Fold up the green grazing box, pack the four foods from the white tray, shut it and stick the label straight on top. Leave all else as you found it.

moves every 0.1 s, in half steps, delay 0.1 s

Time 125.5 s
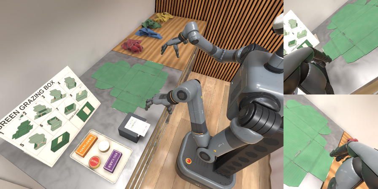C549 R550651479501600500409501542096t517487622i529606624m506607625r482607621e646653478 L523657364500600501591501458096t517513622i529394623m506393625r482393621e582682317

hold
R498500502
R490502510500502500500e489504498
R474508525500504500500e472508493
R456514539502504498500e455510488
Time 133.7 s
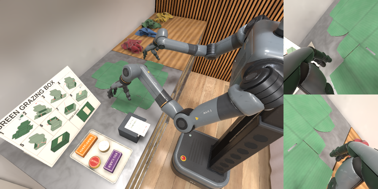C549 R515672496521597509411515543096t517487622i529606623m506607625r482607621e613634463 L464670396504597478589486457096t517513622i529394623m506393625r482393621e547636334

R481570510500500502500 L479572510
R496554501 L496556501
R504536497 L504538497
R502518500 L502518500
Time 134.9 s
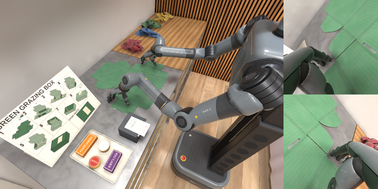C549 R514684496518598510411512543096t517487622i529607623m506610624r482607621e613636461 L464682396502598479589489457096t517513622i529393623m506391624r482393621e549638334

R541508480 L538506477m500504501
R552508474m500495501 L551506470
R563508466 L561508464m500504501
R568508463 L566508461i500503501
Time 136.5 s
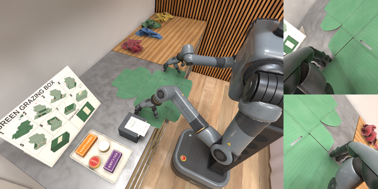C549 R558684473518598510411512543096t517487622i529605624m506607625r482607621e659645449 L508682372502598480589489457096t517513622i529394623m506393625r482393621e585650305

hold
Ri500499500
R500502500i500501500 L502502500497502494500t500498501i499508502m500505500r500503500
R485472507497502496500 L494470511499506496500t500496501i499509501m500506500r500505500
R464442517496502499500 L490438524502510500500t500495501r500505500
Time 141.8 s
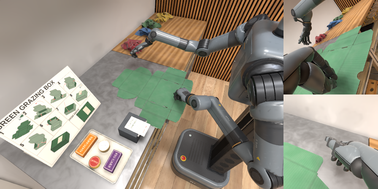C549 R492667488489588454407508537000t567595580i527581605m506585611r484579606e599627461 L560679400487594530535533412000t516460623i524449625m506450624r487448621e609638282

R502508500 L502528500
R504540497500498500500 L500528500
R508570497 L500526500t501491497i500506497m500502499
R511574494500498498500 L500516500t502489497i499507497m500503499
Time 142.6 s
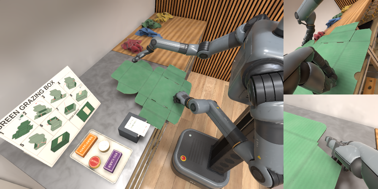C549 R498682486491588454407509536000t567595580i527581605m506585611r484579606e605633458 L561686400487594530535533412000t516457622i524449625m506450624r487448621e610639284

R536502483 L500498500t505473486
R521500490 L498482500m500508496
L496462503500498500500t505477489i499516493m500507497
R500500500 L487448506502492500500t503485493i499510495m500504498
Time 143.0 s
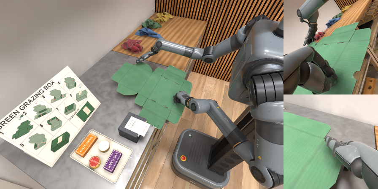C549 R504682483491588454407509536000t567595580i527581605m506585611r484579606e611637457 L561683400487594530535533412000t515456622i524449624m506450624r487448621e610639283

L474450513505484503500t502493496i500506497m500502499
L459470518507476507500t501501499i500501499m500499500
L447490524509468506500t500502500i500501500
L442500525509466506500i500501500e555514579
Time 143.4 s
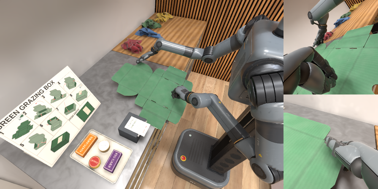C549 R504683483491588453407509536000t567595580i527581605m506585611r484579606e610637457 L555675402482593531544536418000t516458622i524448624m506449624r487448621e615640289

L440504525510464508500i500501500e540512576
L446516524510466508500e529510570
L455528521509472506500e522508563
L476542511e511504537
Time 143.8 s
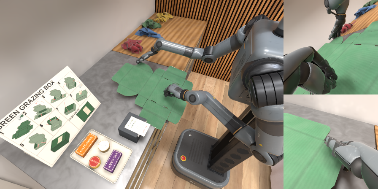C549 R504683483491588453407509536000t567595580i527581605m506585611r484579606e610636457 L542677407469590532561544434000t516459622i524448625m506449624r487448621e624643305

Ri500499500 L492546503502496502500e502502512
L500532498m500501500e500502502
Lt502490496i499509496m500505498e500502502
Lt503481491i499516493m500509496
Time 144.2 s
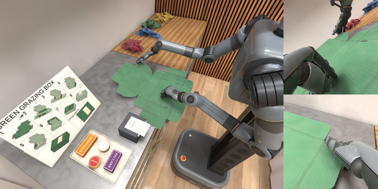C549 R504682483491588453407509536000t567595580i527581605m506585611r484579606e610636457 L539683409465588532564548440000t516455621i524446625m506447625r487448621e625644309

Lt504478488i499518491m500510495
R502492500500498500500 Li499518491
R513458495500494500500 Lt505479489
R526426489500490502500 Lt505479489
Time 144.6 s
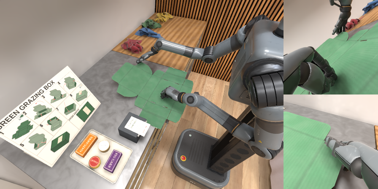C549 R504681483491588453407509535000t567595580i527581605m506585611r484579606e612637457 L539683409465588532564548440000t515453620i524449624m506448624r487448621e625644309

R536414485500490502500
R543416482500492500500 Lt505478489
R551420476500492498500 Li499518492m500510496
R558426473498492498500
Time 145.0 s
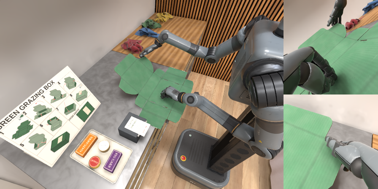C549 R511665480493588453405508530000t567595580i527582605m506585611r484579606e617639459 L539683409465588532564548440000t515453620i524449624m506448624r487448621e625644309

R564436470498494500500i500498499
R569444467500494500500
R575452466500492500500
R579462465498490500500 Lm500510495
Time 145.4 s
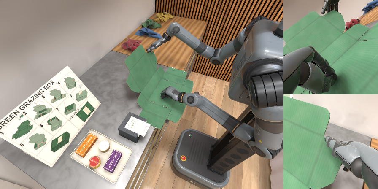C549 R525651473495588453404508525000t567595580i527581605m506585611r484579606e627642458 L539683409465588532564548440000t515452620i524448625m506448624r487448621e625644309

R583472464498482500500i500498500
R585482464498476502500
R585494466498470502500
R585506466498464500500
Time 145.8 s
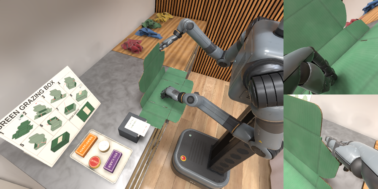C549 R544644466499588453401506514000t567595580i527581605m506585611r484579606e640644456 L539683409465588532564548440000t515452620i524448625m506448624r487448621e625644309

R585520466500462500500
R582530469498462502500
R578542471498462500500
R566544473498464500500e567484498
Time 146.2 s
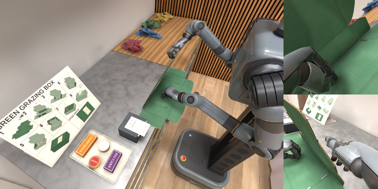C549 R563647458509588454401504488000t567595580i527580605m506585611r484579606e654645452 L539683409465588532564548440000t515452620i524448625m506448624r487448621e625644309

R540530484498478500500e546482508
R506506499500496500500
R464478515500516498500i500501500
R432460527499530496500i500501500
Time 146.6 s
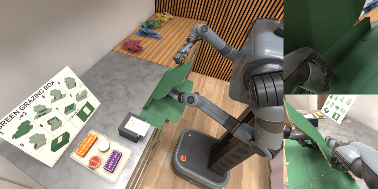C549 R572652455515588456404503472000t567595580i527580604m506585611r484579606e663643452 L539683409465588532564548440000t515452620i524448625m506448624r487448621e625644309

R417462534499536496500
R411470535500538498500
R409482535500540498500
R405492536500538498500
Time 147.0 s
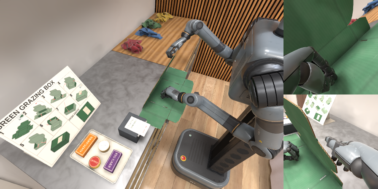C549 R556645461507588453400506496000t567595580i527581604m506585611r484579606e651643458 L539683409465588532564548440000t515452620i524448625m506448624r487448621e625644309

R401506539500534498500e431498511
R404520542502528498500e430494509
R415530548502518498500
R437530556502510500500
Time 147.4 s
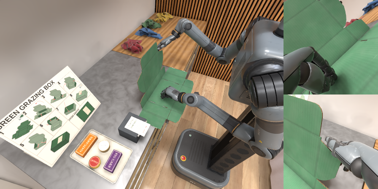C549 R536645469498588452402508520000t567595580i527581604m506585611r484579606e636641461 L539683409465588532564548440000t515452620i524448625m506448624r487448621e625644309

R485518574504504499500
R534504583506500501500
R565500567511492506500
R578504538516482511500
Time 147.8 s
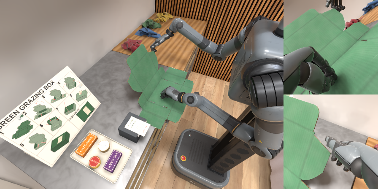C549 R532649484497589454403509523000t567595580i527581604m506585611r484579606e632638466 L539683409465588532564548440000t515452620i524448625m506448624r487448621e625644309

R579510508519476515500
R575512486517474515500
R573514476517474515500
R571514475517472517500 L498504498e490502492
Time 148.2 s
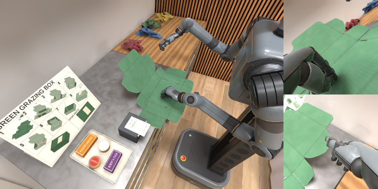C549 R551651487493594466400494506000t567595580i527581604m506585611r484579606e653640462 L539683409465588532564548440000t515452620i524448625m506448624r487448621e625644309

R573514474517472517500 L497464496e456508461
R567512477517474513500 L497430494e430512440
R540506484510484508500 L501444496500502500500t506478489e447506457
L502482498e481502485
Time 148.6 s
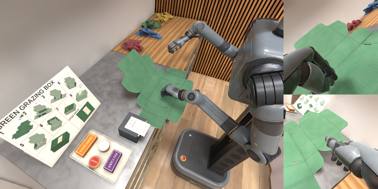C549 R564653483487596476402484487000t567595580i527581604m506585611r484579606e664641455 L539676408466588532565547440000t515453620i524449625m506448625r487448621e617646302

Le498500498
hold
hold
hold
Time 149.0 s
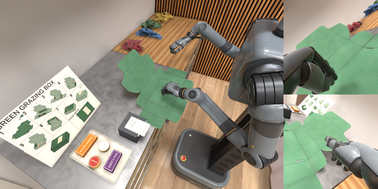C549 R565654482486596477403482485000t567595580i527581604m506585611r484579606e666641454 L539673408466588532564547439000t515452620i524448625m506448625r487448621e615646301

L500498498t504485493i499515493m500508496
R500500498 L500498498t503493496i499509496m500505497
R500500498 Lt502500499i500504498m500502499
Lt501505501i500501500m500501500
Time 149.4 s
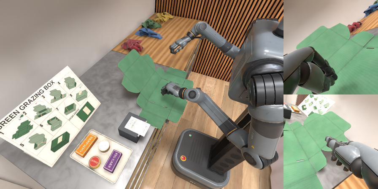C549 R565653482486596477403482485000t567595580i527581604m506585611r484579606e666641455 L539673408466588532564547439000t515453621i524448625m506448625r487448621e614646300

Lt500505501
hold
B495500500
B482500499
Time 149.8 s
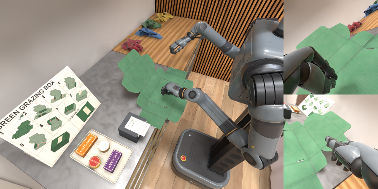C549 R565653482486596477403483485000t567595580i527581604m506585611r484579606e666641454 L539673408466588532564547439000t515457621i524448625m506449625r487448621e615646300

B466500499
B456500499
B455500500
B462500500
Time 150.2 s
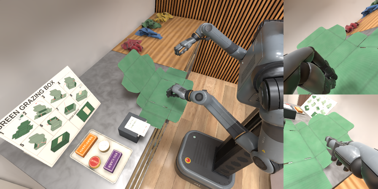C549 R579653475486596476403482485000t567595580i527581604m506585611r484579606e681641447 L552673401466588532564547439000t515458621i524448625m506449625r487448621e630646293

L494504503 B477500500
hold
hold
hold
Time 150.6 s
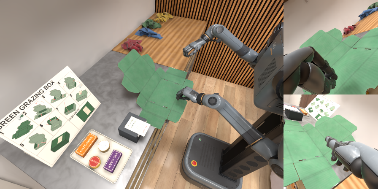C549 R587653472486596477403482485000t567595580i527581604m506585611r484579606e687641444 L560673398466588532564547439000t515458621i524448625m506449625r487448621e635646290

hold
hold
Lt501500500
hold
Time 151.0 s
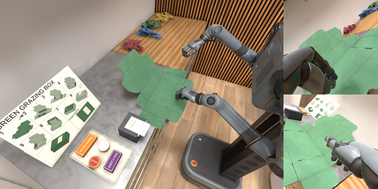C549 R586653472486596477403482485000t567595580i527581604m506585611r484579606e686641444 L560673398466588532564547439000t515458621i524448625m506449625r487448621e635646290

hold
Lm500501499
hold
Rt502498501i500501502m500499500
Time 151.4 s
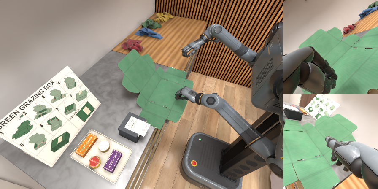C549 R586653472486596477403483485000t567595580i527581604m506585611r484579606e686641444 L559673398466588532564547439000t516458621i524448625m506449625r487448621e635646290

Rt511480513i500506512m500489497r500495499
Rt507449532i501515519m500477490r502480491
Rt480421541i501517516m500465474r502467476
Rt446413530i501513507m500471472r502468466
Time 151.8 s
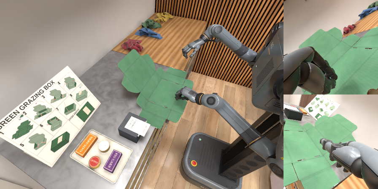C549 R586653472486596477403483485000t576577593i528589617m506574607r485572603e686641444 L559673398466588532564547439000t516458621i524448625m506449625r487448621e635646290

Rt445438513r501481472
Rt468468500i501505500m500495491 Lm500501500
Rt487487497m500498494r500498494
Rt493495498m500498495
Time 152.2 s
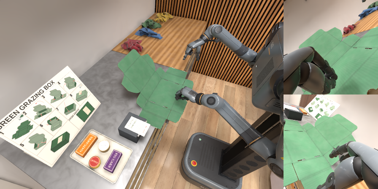C549 R586653472486596477403482485065t524492624i529603624m506546580r487541569e686641444 L560673398466588532564547439000t516458621i524448625m506449625r487448621e635646290

hold
Rm500499499
Rt499504501i499490501 L492500501496508499500
Rt500510502i499484501 L479500506491522498500m500501499
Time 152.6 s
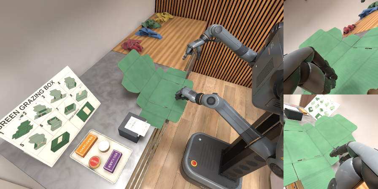C549 R586653472486596477403482485070t517488622i529605624m506544575r487540567e686641444 L560673398466588532564547439000t516458621i524448625m506449625r487448621e635646290

Rt500515501i499485498 L467498510487532496500
Rt500515496i499488491 L463498511485534497500
Rt500511493i499488485 L464500513485534497500
Rt500511486i500494490 L466498512485534497500
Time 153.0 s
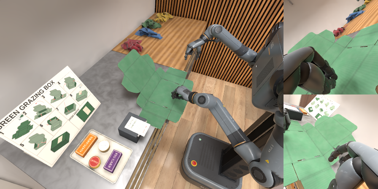C549 R586653472486596477403483485046t517502623i527586622m506544575r487540567e686641444 L554673400474592530551540424000t516458621i524448625m506449625r487448621e612646284

R504512477503498504500t500506491i500497493 L466498512485536497500
R504534436506494511500t500504493i500499497 L466498512485536495500
R507548405511492516500t500500501i500498499 L465498510485534495500
R509550397512490520500t500504500i499495498m500500498r500500498 L465498510485534495500
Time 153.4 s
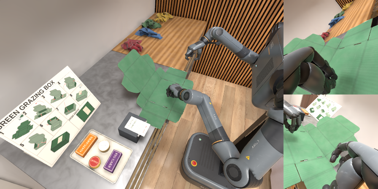C549 R587657466483596478404479483032t517513611i527579610m506544575r487540567e690642439 L548674403483595525529529409000t516458621i524448625m506449625r487448621e584638282

R509550397512490520500t500501500i500499500m500501500r500500499 L468498512485534497500
R510552399512490518500t500504498i500497499m500500499r500500499 L468498514485536497500
R506552399510490519500t500500497i500503501m500500501r500500501e539486413 L466498514485536495500
R498552401505490517500i500502500e529486424 L466498512487534494500
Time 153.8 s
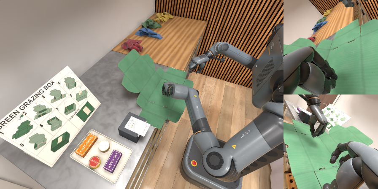C549 R588668444471594485409468474028t517515611i527576609m506544574r487540566e701641420 L541674405491598517505517402000t516458621i524448625m506449625r487448621e562624285

R490554400503490516500e518488444 L468498514487534494500
R483556406498488513500e505494462 L468500514485534495500
R477562429496490509500e490504481 L470508516485534495500
R473570462497494507500e480512500 L472522515485532497500
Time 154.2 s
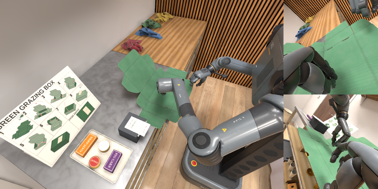C549 R586679423461591485416458466029t517515608i527578609m506544575r487540567e705639406 L534674407497600507480507402000t516458621i524448625m506449625r487448621e549612295

R464560494499498504500e468522514 L482540512489524498500i500502500
R452530517e455528523 L493556505
R455492521500500498500e457524520 L500550498
R474462511502500491500e477512517 L500524498500500500500
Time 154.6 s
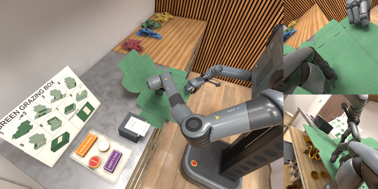C549 R578690419458589482418455465029t517515608i527578609m506544575r487540567e698643408 L530682409500600500463500407000t516458621i524448625m506449625r487448621e547612306

R485446505506500487500e488506525
R479442508507500484500t499501499e480510532
R468446514507500484500 Li500499500
R461452519507500484500 L503518493
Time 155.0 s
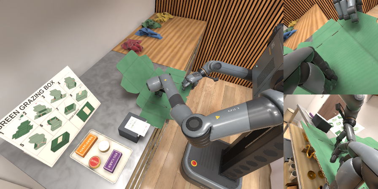C549 R574680422467593486414464463030t518514609i527578609m506544575r487540567e692647415 L530683410500600501463501407000t515460622i524451624m506450624r487448621e547613307

R453460521507500484500 Lt500499500i500498500
R447472522505500485500 Lt501494498i500501499m500502499
R444484525505500485500t498502498 Lt503482493i499508496m500505498
R442496527507500484500 Lt505471487i499514492m500508496
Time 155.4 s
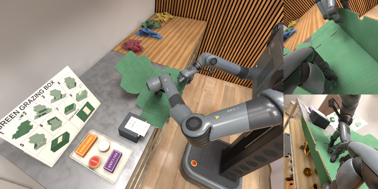C549 R565674426478597490411475462030t518514608i527578609m506544575r487540567e677650422 L530683410499600501463501407000t515460621i524452624m506450624r487448621e547613307

R446508524507500484500e426506528 Li499514492
R447518522507500484500 Lt506473487
R459520518506502489500t498501499
Lt507475488i499515492
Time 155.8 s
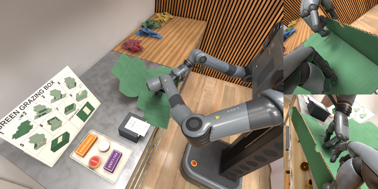C549 R555676431488599494409486461029t518515608i527578609m506544575r487540567e666651427 L529683410499600501463501407000t514455621i524452624m506450624r487448621e547613307

R511496494499500504500
R545478477495498515500
R569478467492500522500
R583496462490500522500 Lt505478489i499513494m500507496
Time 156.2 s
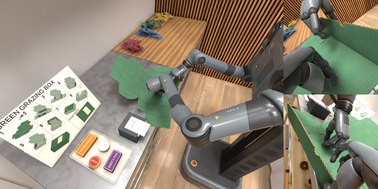C549 R557676430485599494409484461028t516516607i527578609m506544575r487540567e669651425 L529683410499600501463501407000t514455621i524452623m506450624r487448621e547613307

R573496466490500520500t499499500e598480449 Lt504486493i499508496m500505498
R551474476492500514500t501498500e564482464 Lt503494497i500504498m500502499
R524448500497498505500e524492496 L506516497t502502500i500499501m500500501
R504434532501496496500t501499500 Lt501503500i500497501m500499501
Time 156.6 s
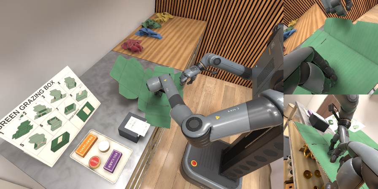C549 R571672423470595488413468463028t516516607i527578609m506544575r487540567e689648416 L529683409499600501463500407000t514456621i524451624m506449624r487448621e547613307

R490440567504496489500 Lt501502500
R483464595505494485500 Lt501501500
R481478607507494482500
R480482612507494482500e436490585 Li500496502m500498501
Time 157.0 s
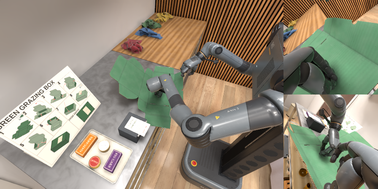C549 R571661435476597490412474459029t517515608i527578609m506544575r487540567e682648428 L529683410499600501463501407000t514459621i524451623m506450624r487448621e547613307

R480482610507494482500e438482581 Lt500501500
R480482610507494482500e440474580
R485484586508496486500e454474561
R494492544
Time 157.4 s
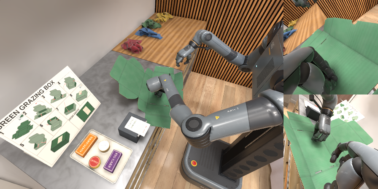C549 R567657459489599494412488454029t517515608i527578609m506544575r487540567e668644446 L529683409499600501463501407000t514460621i524452624m506449624r487448621e547613307

hold
Li501494502
R498500498500500500500
Rt504502502i500503502m500500501 Lm500499501
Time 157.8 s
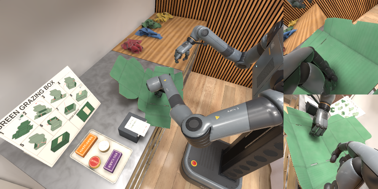C549 R566656464492600496412491453029t517515608i527578609m506544575r487540567e666642449 L529683410500600501463501407000t514461621i524452624m506449624r487448621e547613307

Rt527517504i502518506m500500515r500499506
Rt547539497i503538505m500529544r500509533
Rt547559481i506556489m500581543r497550552
Rt522567466m500601514r492593531 Lm500499501
